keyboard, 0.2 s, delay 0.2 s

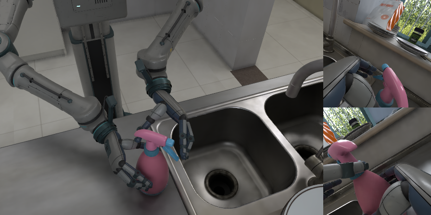R -18 631 405, 93 34 -12, -13 0 -99, 81, tips 15 4 122, 21 104 119, 4 96 123, -12 98 120, -28 92 103. L 6 547 405, -35 46 -81, -92 1 40, 93, tips 15 10 122, 21 -103 119, 4 -105 123, -13 -106 119, -28 -102 98. Camera 713, 1 72 69, 100 -1 0

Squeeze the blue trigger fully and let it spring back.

R> x23 thumb 2 23 -4 index -1 -12 2 middle 0 -7 0 ring 0 -4 1
